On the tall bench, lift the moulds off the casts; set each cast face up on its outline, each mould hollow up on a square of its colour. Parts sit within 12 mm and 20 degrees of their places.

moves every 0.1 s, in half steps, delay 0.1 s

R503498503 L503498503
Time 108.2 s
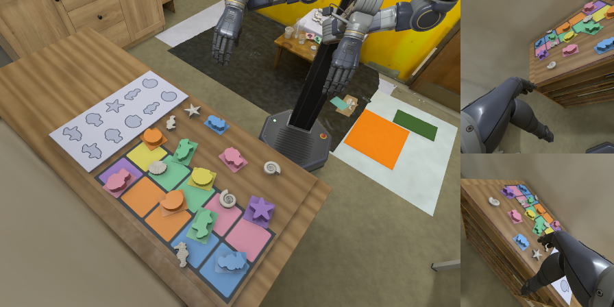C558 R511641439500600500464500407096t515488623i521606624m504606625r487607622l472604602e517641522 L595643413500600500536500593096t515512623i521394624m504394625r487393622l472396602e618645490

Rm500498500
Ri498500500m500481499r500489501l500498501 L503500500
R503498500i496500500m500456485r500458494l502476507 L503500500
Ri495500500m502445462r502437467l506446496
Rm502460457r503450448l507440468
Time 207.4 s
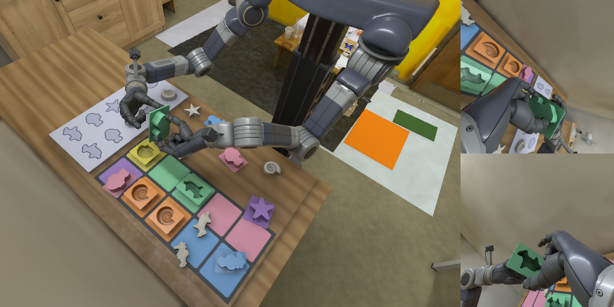C558 R456637357578499437440472425056t515498624i515595625m506544574r490540566l478539560e482672463 L464637349422501563544429555033t516486624i515422625m506455562r490458556l478458551e570667362

R531498478
R527498483
R520498489t500504500i500496500
R511498494t500512500i500488500
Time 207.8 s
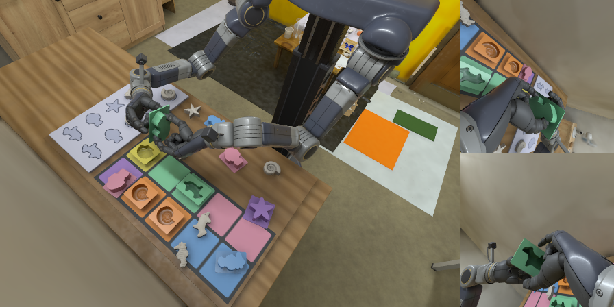C558 R462637353578500438441470425056t515499624i515595625m506544574r490540566l478539560e483673461 L464637349422501563544429555033t516486624i515422625m506455562r490458556l478458551e570667362

Rt500512500
R504498499t500511500i500489500
Rt500511500i500489500
Rt500502500i501497500
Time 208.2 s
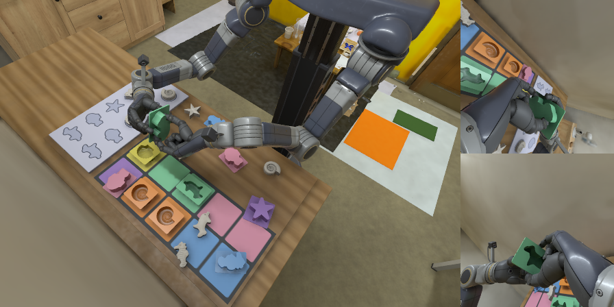C558 R462637353578499438441470425038t515510624i515582626m506544574r490540566l478539560e483673461 L464637349422501563544429555033t516486624i515422625m506455562r490458556l478458551e570667362

Rt500507500i501493500m500500498r500500498l501500498
Rt501513499i502488499m500500497r500500497
Rt501514499i501487499m500500497r500500497l501501497
Rt501516498i501486498m500500497r500500497 Lt501489499i501512499r500499500
R501498502i501486498m500500497r500500497l501500498 L503498500t500496500i500504500
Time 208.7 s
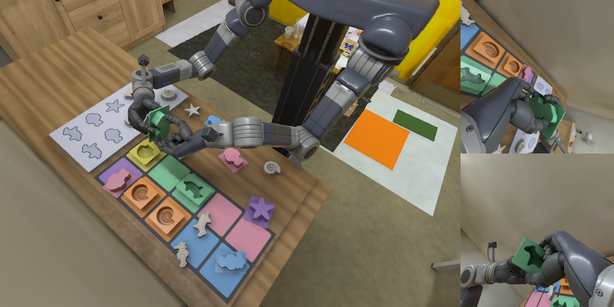C558 R463637352578500438441470425035t515512624i515580625m506544570r490540563l479540556e483673461 L464637349422501563544429555033t516486624i515422626m506455562r490458556l478458551e570667362

R500498503m500500497r500500497l500500498 L501498502t500501500i500499500r500501500
R498498504m500500497r500500497l500500498 L500498503t500502500i500498500r500501500
R497498505 L501498504t500503500i500497500
R499498506m500500497r500501497l500501498 L501498504t500504500i500496500
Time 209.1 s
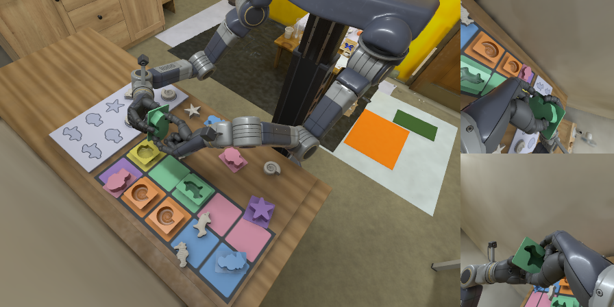C558 R462637353578500438441470425034t515512624i515578625m506544567r490540560l479540554e483673461 L464636349422501563544429555037t515488624i515419626m506455562r490458556l478458551e569667362

R499498506 Lt500507500i500493500m500501505r500500503l501501504
R498500504 L504500499t500505500m500502507r500501503l500501503
R497498505m500501498r500501498l500501498 L512500493m500501508r500501507l501502505
R493498508 L523498484m500500506l500501503
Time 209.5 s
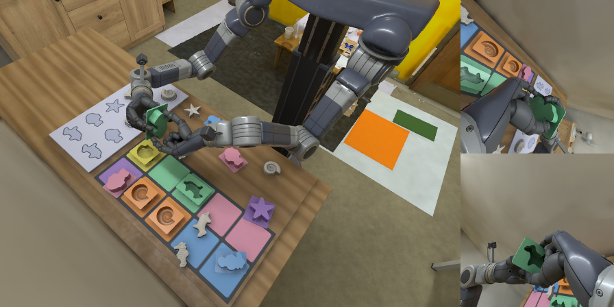C558 R461637354578499438441470425034t515512624i515578625m507544564r490541557l478541552e483673461 L464637349422501563544429555045t515494624i515412626m506457569r490459560l478460554e570667362

R490498510501502502500 L532498476m500500505r500500503l500500503
R489502512506502508500r499502499 L540498470r500500502l500500503
R493506511514502514500e478482518 L548498467r500500502l501500502
R497514505521504519500 L552498463r500500502
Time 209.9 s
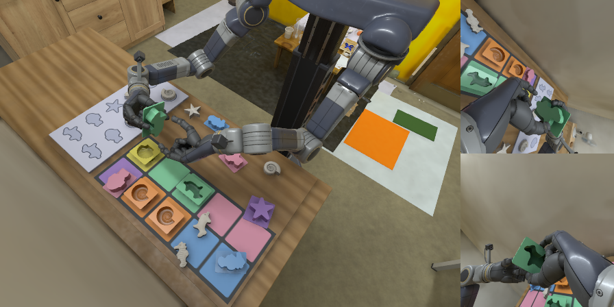C558 R458638356577507437441471424034t515512624i515578625m507545563r490543556l478542551e481671463 L472636343422501563544429555045t515495624i515412626m506457574r490459564l478461558e573668361

R500520500526506523500 L551498461r500500502l501500501
R505524496529506526500 L540498470
R508528494527506527500 L526500481
R508530494527506527500 L514498491e508500491
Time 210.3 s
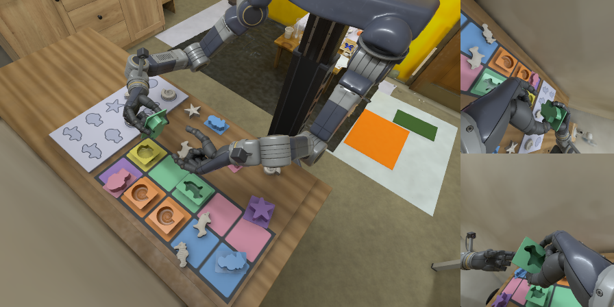C558 R458645355571533438443476422034t515512624i515578625m507545563r490543555l478542551e476667467 L480637336422501563544429555045t515495624i515412626m506457574r490459566l479461559e577669359

R508530494527504524500
R507530492527506524500t502514499e471468508 L503498500
R508530491529506526500
R509530492527506527500
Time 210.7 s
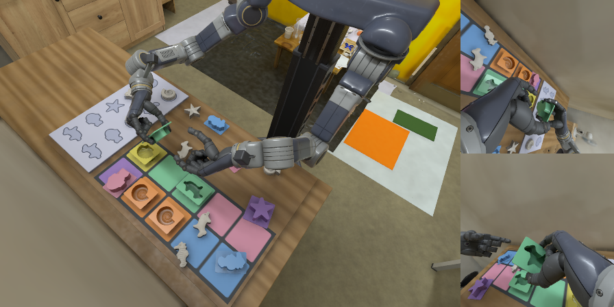C558 R458653354560558445443482420034t516512624i515578625m507545563r490543555l478542551e470661469 L481636336422501563544429555045t515495624i515412626m506457574r490459566l479461559e577669358

R511530491526506525500
R511532491527504524500
R510532490529504526500
R510532490527506527500e472462481
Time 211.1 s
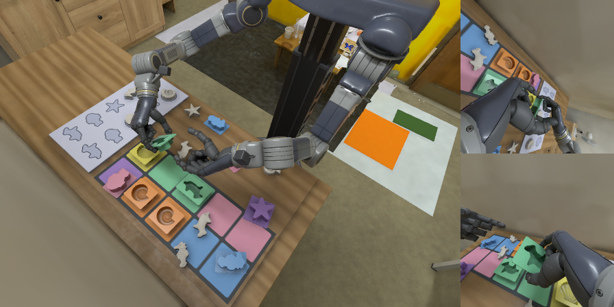C558 R459661352545578457443488419034t516512624i515578625m507545563r490543555l478542551e465654467 L481636336422501563544429555045t515495624i515412626m506457574r490459566l479461559e577669358

R510532490527506527500
R508532491527506524500
R511532491527506524500
R511534491529506526500
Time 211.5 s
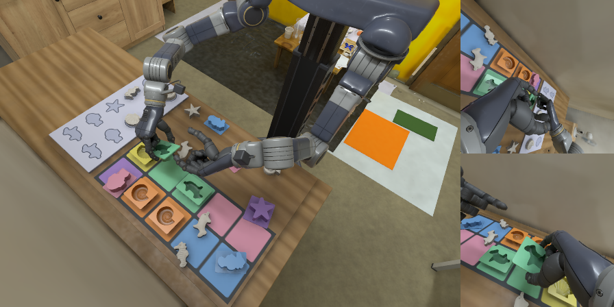C558 R460669351527592473441494419034t516512624i515578625m507545563r490543555l478542551e461647461 L481636336422501563544429555045t515495624i515412626m506457574r490459566l479461559e577669358

R511534488529506526500
R510538490526506525500
R509542492526504525500e495476450
R508546494523504522500e499482454
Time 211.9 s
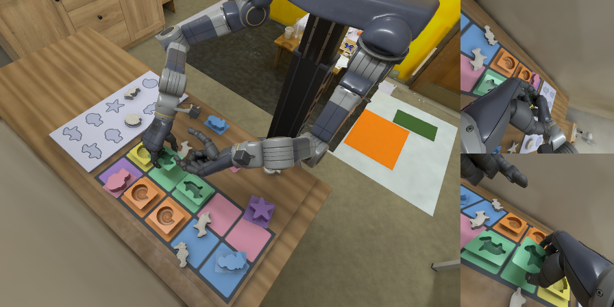C558 R461678349508599492439499421034t516512624i515578625m507545563r490543555l478542551e459642451 L481637336422501563544429555045t515495624i515412626m506457574r490459566l479461559e577669358

R506548495518504516500e505494462
R504548499509502508500
R503542500503500503500
R501532502
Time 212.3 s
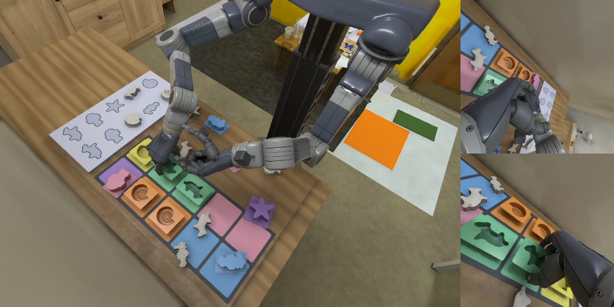C558 R461688348500600500438500422034t516512624i515578625m507545563r490543555l478542551e460643447 L481636336422501563544429555045t515495624i515412626m506457574r490459566l479461559e577669358

R503526503
R501516502
R503508500
R503502500
